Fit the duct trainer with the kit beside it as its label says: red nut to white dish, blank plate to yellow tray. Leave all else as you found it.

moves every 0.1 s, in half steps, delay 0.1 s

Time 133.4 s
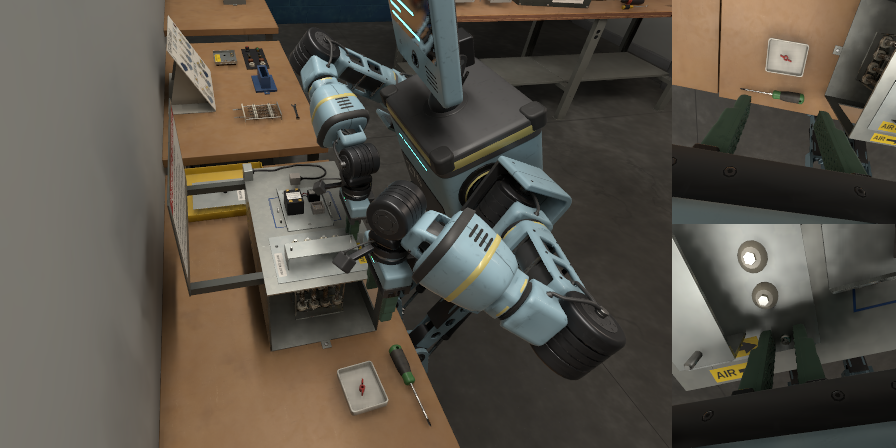C541 R520684454500600499456500590019e491602520 L527655379499600501475499597064e592627343

R500500500500382500500
R500500500500382500500e488526501
R500500500499382502500
R500500500499382502500
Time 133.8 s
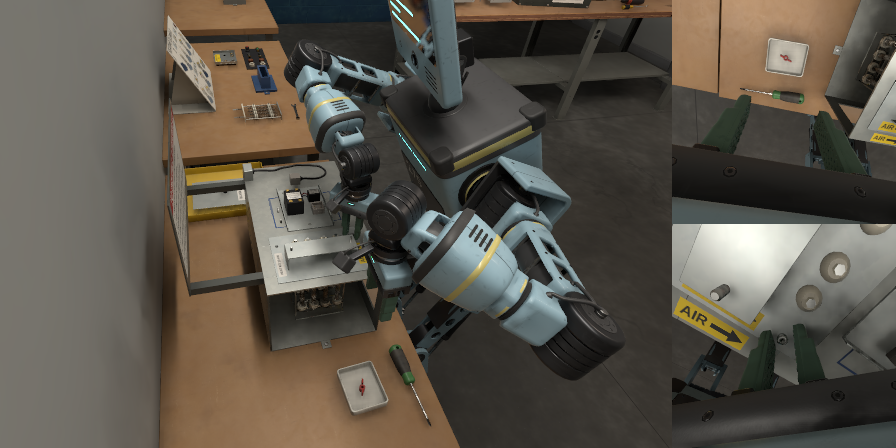C541 R520684454500600500402500522019e488608521 L527655379499600501475499597064e592627343

R500500500500380500500e488530503
R500500500500380500500
R500500500500382500500e493520501
R502502501500382500500
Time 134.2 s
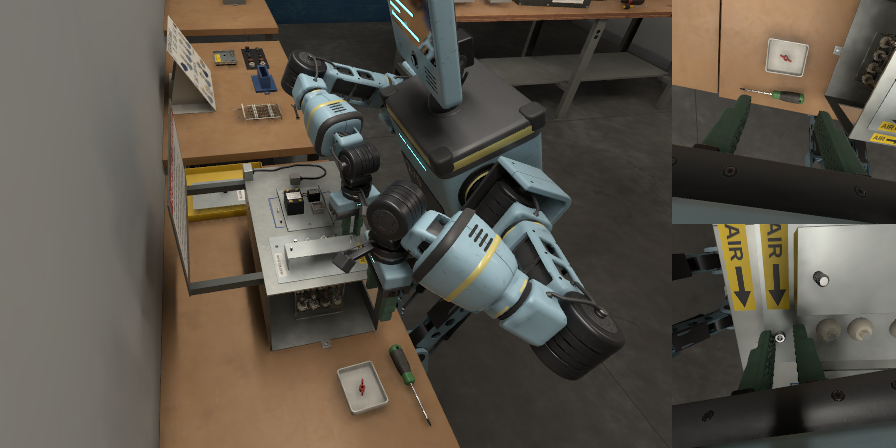C541 R520684454500600500422500437019e486614521 L527655379499600501475499597064e592627343

R500500500498382499500e496518500
R500502500500382500500
R500500500499382502500
R501500498498382499500e495518502
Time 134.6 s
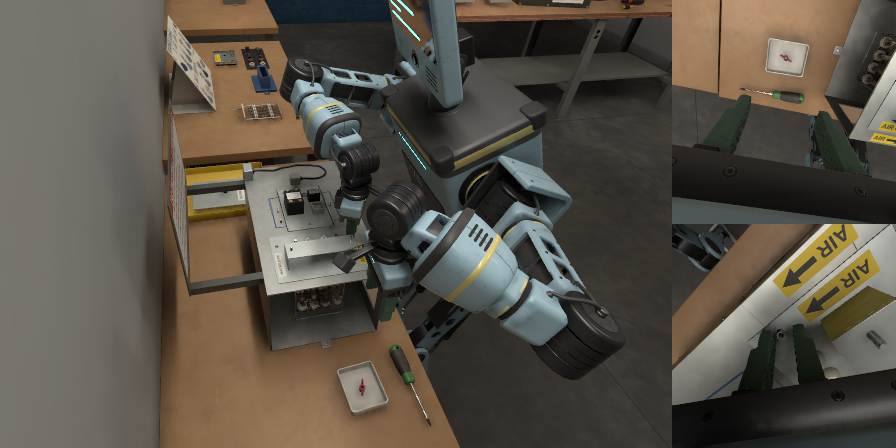C541 R520684454500600500499500400019e485619521 L527655379499600501475499597064e592626343

R500500500500382500500
R500500500499380502500
R502500501498380499500e498514499
R500500500500386500500
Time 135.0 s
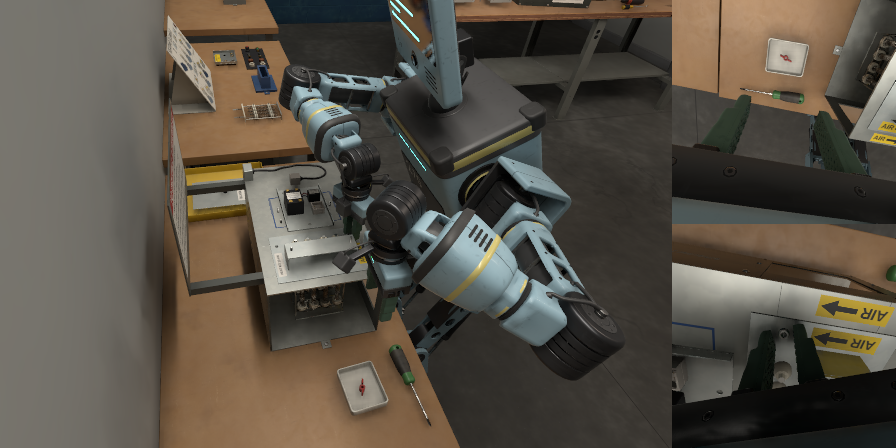C541 R520684454499600500578500437019e484623522 L527655379499600501475499597064e592627343

R500500500500410500500
R500502500500438500500
R500500500498468499500
hold
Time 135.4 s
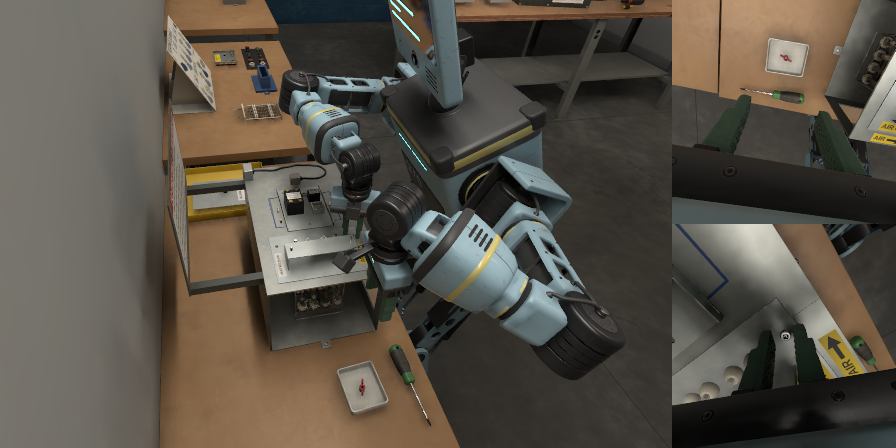C541 R520684454500600500600500492019e483625522 L527655379499600501475499597064e592627343

hold
hold
R502502501502512501480
R502502501502530501500
